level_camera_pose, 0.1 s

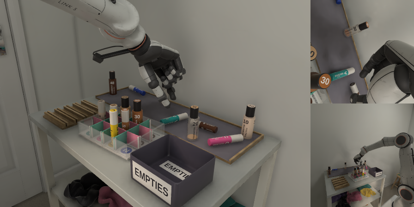R 47 287 742, 43 89 -14, 32 0 95, 26, tips 22 34 176, 22 100 178, 9 62 105, -14 57 94, -30 55 84. Base. Camera 1200, 0 38 92, 100 -1 0
R512572435543589486532500595026t500500500i500500500m500500500r500500500l500500500 B500500500

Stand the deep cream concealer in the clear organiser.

R517573437550584479539499592023t500501500i500497500m500500501r500499500l500500499
